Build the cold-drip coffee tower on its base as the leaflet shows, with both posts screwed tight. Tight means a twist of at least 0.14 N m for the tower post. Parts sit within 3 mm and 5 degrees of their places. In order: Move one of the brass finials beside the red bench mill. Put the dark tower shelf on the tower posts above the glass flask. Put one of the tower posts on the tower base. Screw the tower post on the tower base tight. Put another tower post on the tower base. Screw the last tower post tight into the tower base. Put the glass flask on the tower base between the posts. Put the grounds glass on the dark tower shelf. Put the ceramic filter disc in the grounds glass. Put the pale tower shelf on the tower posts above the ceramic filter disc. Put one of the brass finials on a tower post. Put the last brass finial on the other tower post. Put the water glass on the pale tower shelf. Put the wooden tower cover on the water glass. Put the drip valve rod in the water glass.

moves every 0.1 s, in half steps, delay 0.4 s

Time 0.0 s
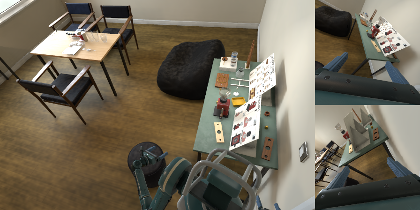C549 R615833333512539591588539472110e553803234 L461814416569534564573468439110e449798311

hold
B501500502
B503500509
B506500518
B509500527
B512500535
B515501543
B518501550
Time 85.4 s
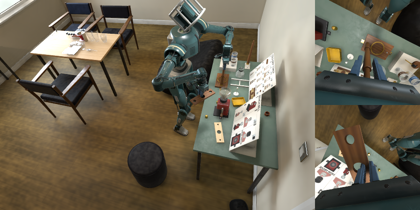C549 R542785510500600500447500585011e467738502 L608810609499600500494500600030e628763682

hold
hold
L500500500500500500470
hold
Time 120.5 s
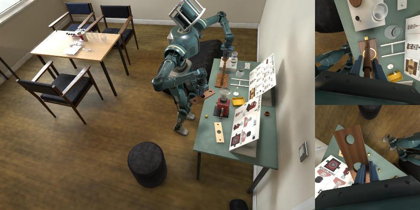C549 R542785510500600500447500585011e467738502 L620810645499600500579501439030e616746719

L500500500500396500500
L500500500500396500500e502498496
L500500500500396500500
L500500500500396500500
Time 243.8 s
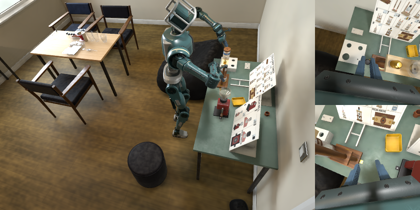C549 R601822586547587513525501403045e560750509 L625791665547587485470500405014e563737739

L492404468500504500500
L492408464500504500500
L489414456500504500500
L488424453500504500500e523450462
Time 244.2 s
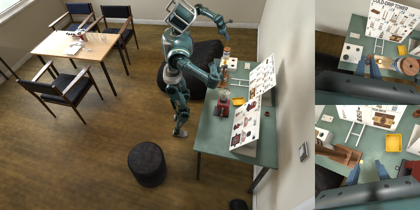C549 R601822586547587513525501403045e560750508 L623768660546587483466500406014e565729737

L489438451500504500500e523458462
L488452449500504500500e525466459
L488464444e524470456
L486474439500502500500e523472453
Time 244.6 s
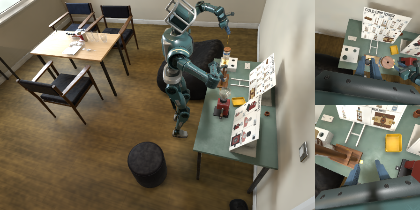C549 R601822586547587513525501403045e560750508 L621748651546587482463500407014e570720730

L485490436500504500500e524478451
L487500440e522484455
L492512455498502499500e517494466
L493520471
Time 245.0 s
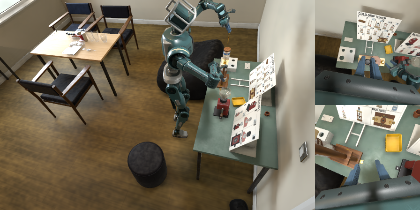C549 R601822586547587513525501403045e560750509 L618738639545587481461500408014e575711721

L496514485500502500500
hold
hold
hold
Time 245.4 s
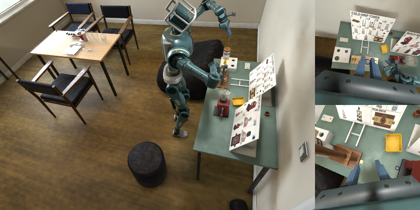C549 R601822586547587513525501403045e560750509 L615740627545587480459500409014e580708711

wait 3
L500500500501500503500
hold
L500500500501500503500
hold
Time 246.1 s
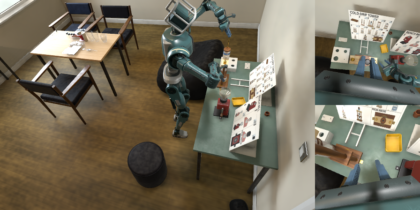C549 R601822586547587513525501403045e560750509 L615740626545587480459500409014e581708710

hold
hold
hold
hold
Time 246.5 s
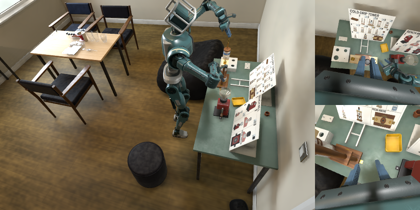C549 R601822586547587513525501403045e560750509 L615741626543588480459500409014e581708710

hold
L500504500
L500508500
L500512500
L500512500
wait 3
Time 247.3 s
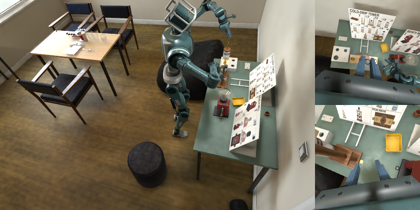C549 R601822586547587513525501403045e560750509 L615742626543588480459500409014e581709710

L500520500
L500540500
L500550500
L500552500
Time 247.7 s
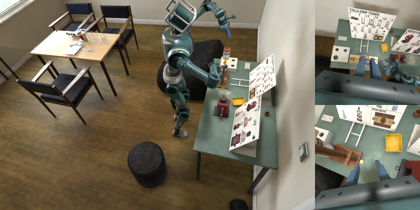C549 R601822586547587513525501403045e560750509 L615743626543588480459500409014e581709710

L498552499e505518504
L498552499e503514503
L500552500
L502550501
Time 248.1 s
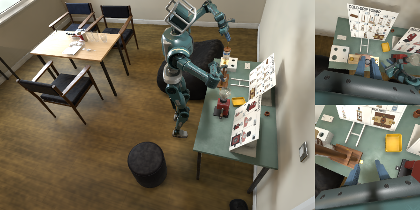C549 R601822586547587513525501403045e560750509 L615752626543588480459500409014e582713711

L500538500
L500528500
L500522500
L500518500
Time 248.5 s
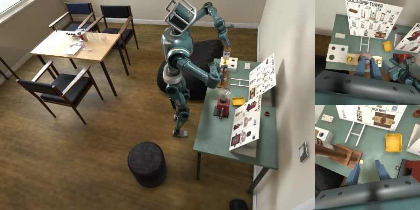C549 R601822586547587513525501403045e560750509 L615763626543588480459500409014e583717712

L500510500
hold
hold
L500502500500500500517
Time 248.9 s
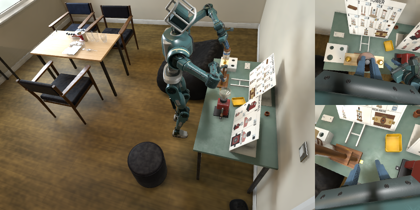C549 R601822586547587513525501403045e560750509 L615770626543588480459500409014e584721712

hold
hold
hold
hold
hold
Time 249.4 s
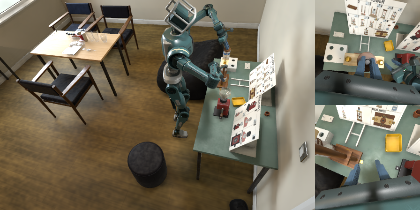C549 R601822586547587513525501403045e560750509 L615770626543588480459500409017e585721712

hold
hold
L495482502
L489462504
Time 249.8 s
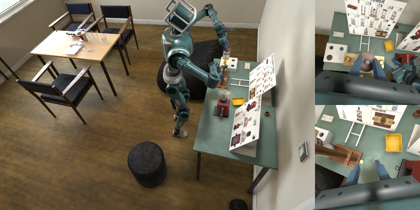C549 R601822586547587513525501403045e560750509 L615770626543588480459500409031e585721712

L478450510
L469444517500500500513
L460438522
L452432525500500500525
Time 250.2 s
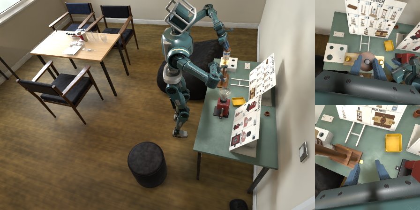C549 R601822586547587513525501403045e560750509 L615769626543588480459500409031e584720712

L449432526e471464520
L452438525502500501519e472466518
L463452519e478474514
L475466513
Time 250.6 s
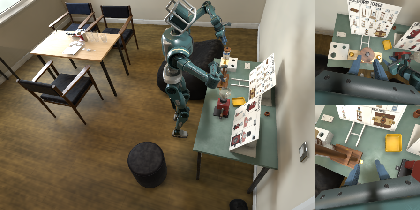C549 R601822586547587513525501403045e560750509 L608756630543588480459500409040e581715715

L486482507
hold
hold
hold
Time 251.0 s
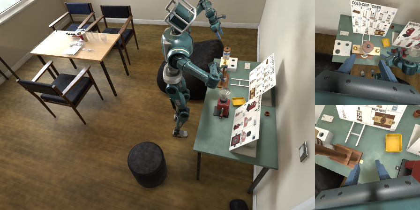C549 R601822586547587513525501403045e560750509 L597742635543588481459500409068e574707720

R488488484501500498522
R477476463
R466466448500500500500
R462464444
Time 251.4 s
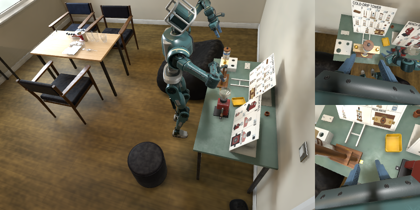C549 R601822586547587513525501403045e560750509 L596741636543588481459500409068e574707720

R466468452
R476476465
R486488483
hold
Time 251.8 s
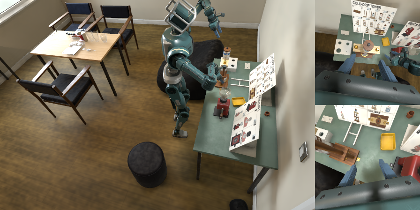C549 R595816577548587513525501403068e553746501 L596741636543588481459500409068e574707720

hold
hold
hold
hold
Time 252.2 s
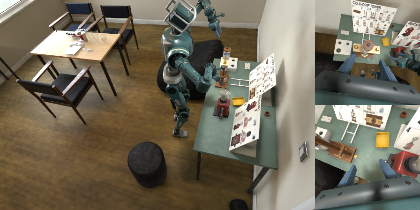C549 R591812571547587513525501403067e543743494 L596741636543588481459500409068e574707720

hold
hold
hold
hold
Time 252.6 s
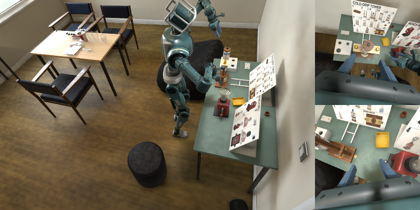C549 R591812571547587513525501403067e543743494 L596741636543588481459500409068e574707720

hold
hold
hold
hold
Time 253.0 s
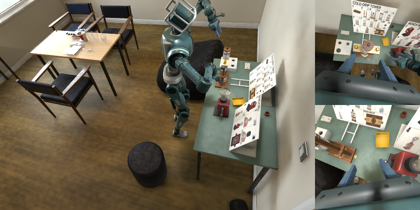C549 R591812571547587513525501403067e543743494 L596741636543588481459500409068e574707720

done
